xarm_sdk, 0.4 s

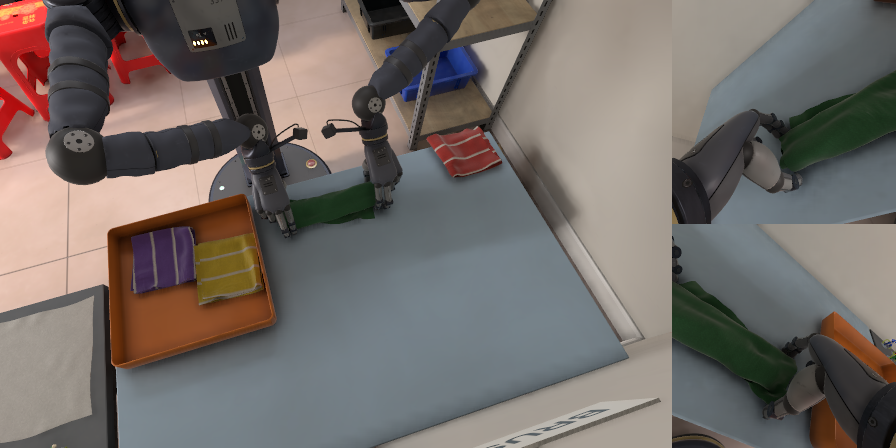R 425 35 15, 0 4 -100, 100 -1 0, 88, tips 15 -5 125, 24 98 126, 6 98 125, -10 40 66, -21 39 59. L 433 262 15, 0 -4 -100, -100 -8 0, 67, tips 15 -6 124, 24 -88 125, 6 -88 125, -10 -40 66, -21 -39 60. Base. Camera 900 44 847, -44 11 -89, 30 95 -3
right.set_servo_cartesian([425.2, 35.5, 14.9, 180.0, -2.1, 89.2])
right.set_gripper_position(777)
right.move_thumb(14.9, -4.8, 124.5)
right.move_index(23.5, 97.7, 125.6)
right.move_middle(6.4, 98.2, 125.1)
right.move_ring(-9.9, 40.2, 66.0)
right.move_little(-21.2, 38.8, 59.2)
left.set_servo_cartesian([433.2, 261.7, 15.2, 179.7, -2.1, -85.5])
left.set_gripper_position(596)
left.move_thumb(14.7, -5.5, 124.2)
left.move_index(23.6, -87.7, 125.4)
left.move_middle(6.4, -88.0, 125.2)
left.move_ring(-9.9, -40.3, 65.9)
left.move_little(-21.1, -38.9, 59.7)
base.move(0.0, 0.0, 0.0)

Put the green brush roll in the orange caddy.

right.set_servo_cartesian([424.8, 35.8, 11.7, 180.0, -2.1, 89.2])
right.set_gripper_position(652)
right.move_thumb(15.1, 2.7, 124.6)
right.move_index(23.5, 90.1, 125.6)
right.move_middle(6.4, 90.6, 125.8)
right.move_ring(-9.9, 40.8, 65.7)
right.move_little(-20.9, 38.8, 59.2)
left.set_servo_cartesian([432.7, 261.9, 12.9, 179.4, -2.0, -85.5])
left.set_gripper_position(452)
left.move_thumb(14.8, -14.6, 124.2)
left.move_index(23.6, -78.7, 125.5)
left.move_middle(6.4, -80.5, 125.2)
left.move_ring(-10.0, -39.6, 65.5)
left.move_little(-20.8, -38.9, 59.7)
